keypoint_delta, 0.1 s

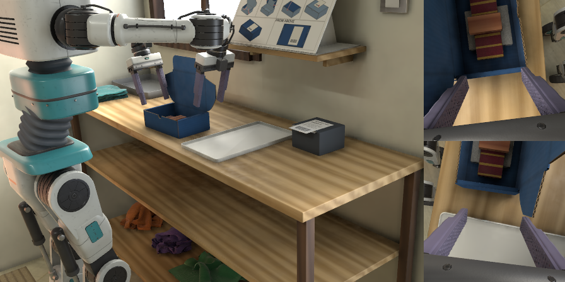R -36 421 1613, -20 96 17, 77 5 64, 90. L -242 456 1815, 22 94 -26, -77 0 -63, 90. Base. Camera 1350, -2 33 94, 100 6 0

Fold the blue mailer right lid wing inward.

R489501510500500500500500500 L501521500501500500501500500 B500500500
